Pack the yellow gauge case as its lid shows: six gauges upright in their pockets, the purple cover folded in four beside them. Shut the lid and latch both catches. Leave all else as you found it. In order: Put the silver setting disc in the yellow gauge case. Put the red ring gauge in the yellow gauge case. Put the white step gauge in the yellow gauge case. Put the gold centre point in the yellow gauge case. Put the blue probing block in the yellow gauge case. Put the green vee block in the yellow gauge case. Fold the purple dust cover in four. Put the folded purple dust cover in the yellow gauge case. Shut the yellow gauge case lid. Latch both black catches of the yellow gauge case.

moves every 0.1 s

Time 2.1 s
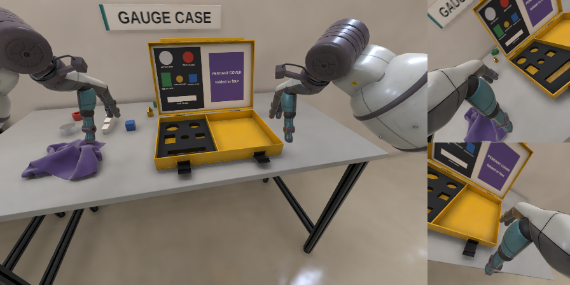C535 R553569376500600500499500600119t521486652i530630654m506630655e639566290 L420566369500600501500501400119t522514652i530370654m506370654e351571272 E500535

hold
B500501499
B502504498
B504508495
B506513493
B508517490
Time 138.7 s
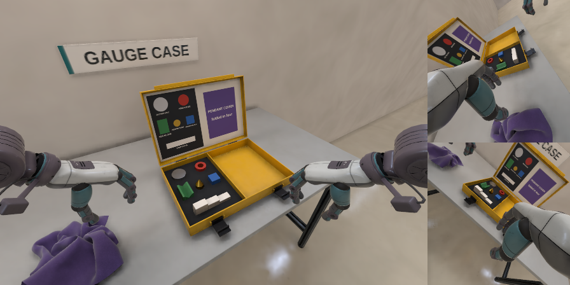C535 R565603327501600500431500572055t522520653i530596654m506596654e671548236 L435603326500600501432500426069t522487653i533397655m509397655e330547232 E500535

hold
hold
B500501503
B499506511
B497512523
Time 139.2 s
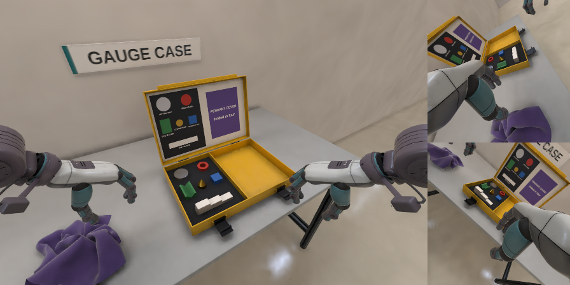C535 R565603327500600500431500572055t522520653i530596654m506596654e671548234 L434603326499600500433500426069t522487653i533397655m509397655e330547233 E500535

B494519535
B492525547
B491530556
B490533563
B489536567
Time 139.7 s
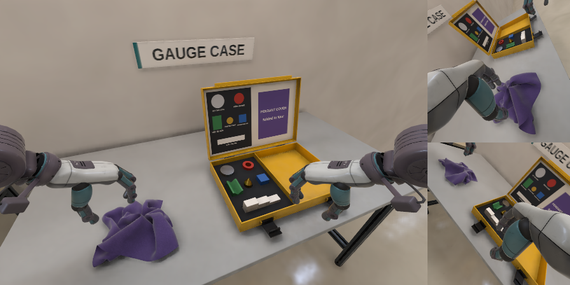C535 R565603327500600500431500572055t522520653i530596654m506596654e674548232 L435603326500600500433500426069t522487653i533397655m509397655e333547236 E500535

B489537570
B489536570
B489535567
B490532561
B492528554
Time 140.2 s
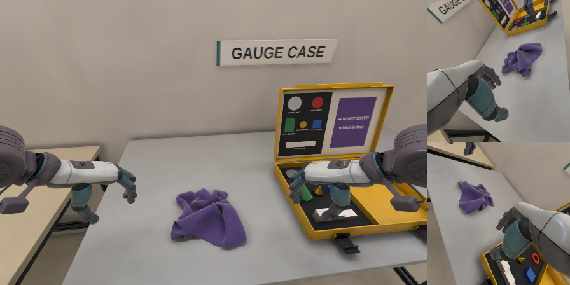C535 R565603327501600500431501572055t522520653i530596654m506596654e674548233 L435603326500600500433500426069t522487653i533397655m509397655e333547236 E500535

B493523544
B495518533
B497511521
hold
hold
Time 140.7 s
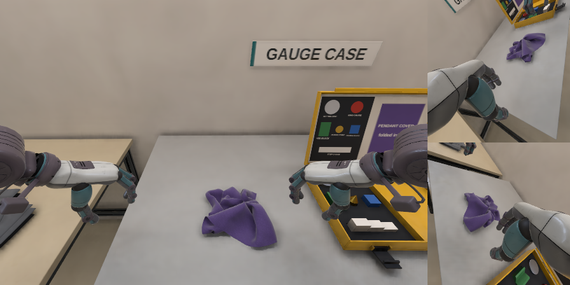C535 R565603327501600500431501572055t522520653i530596654m506596654e672548236 L435603326500600500433501426069t522487653i533397655m509397655e331547232 E500535

hold
hold
hold
hold
R500496500 L500497500
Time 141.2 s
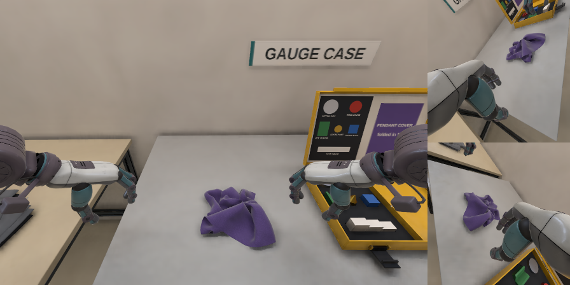C535 R565603327501600500431501572055t522520653i530596654m506596654e672548236 L435603326500600500433500426069t522487653i533397655m509397655e330547232 E500535

R501489501e499501499 L501488500e501500499
R501479501501500500500e499498499 L501478500501500500500e502496498
R500474500e498497499 L500474500e502496499
R499476499e497500500 L499476499e502499500
R500478500e497499500 L499478500e503498501
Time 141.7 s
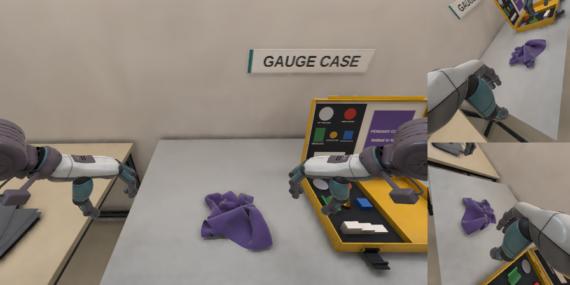C535 R565601330500600501431500572055t522520653i530596654m506596654e671556238 L435600329500600501433501426069t522487653i533397655m509397655e331555234 E500535

R500485500e497499500 L500485500e503499500
R500494500499500500500e496502499 L501494500499500500500e504502501
R500500500e497505500 L500500500e503505500
Le502503501
R500502499
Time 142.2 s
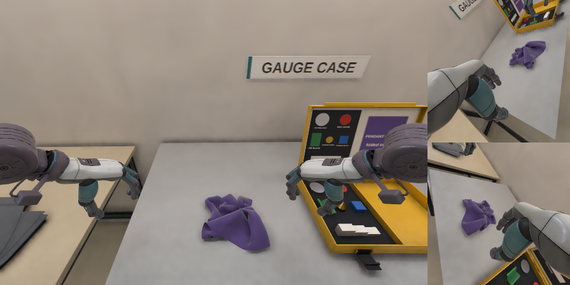C535 R565605332500600500431500572055t522520653i530596654m506596654e669563240 L435605331500600500433500426069t522487653i533397655m509397655e332562236 E500535

hold
hold
hold
Lt500505501i500494501m500497500
Lt500514501i499485501m499489501
Lt500522499i497478499m498480500
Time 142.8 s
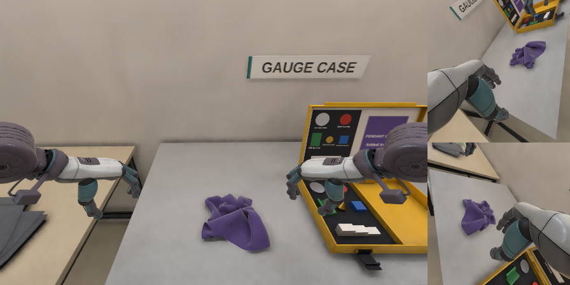C535 R565605332500600500431500572055t522520653i530596654m506596654e669563239 L435604331500600500433500426081t521493654i533390656m509393655e332561236 E500535

Lt500521498i497480498m497477500
Lm498484499
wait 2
Lt500501500
hold
E500504
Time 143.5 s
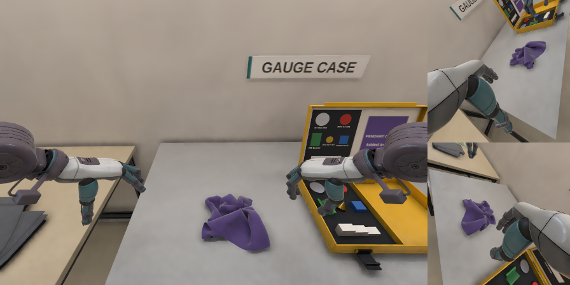C535 R565605332500600500431500572055t522520653i530596654m506596654e669563239 L435604331500600500433500426119t521514652i530370653m506370655e332561236 E500535

E501519
E501537
E502544
E501534
hold
